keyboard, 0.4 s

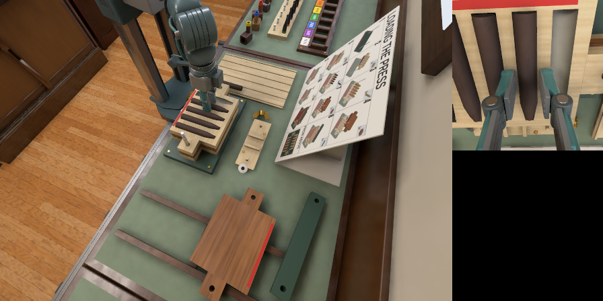R -72 485 411, 0 100 0, 39 0 92, 24. Base. Camera 580, -4 89 45, 100 4 0

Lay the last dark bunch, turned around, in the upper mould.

> r14 x1
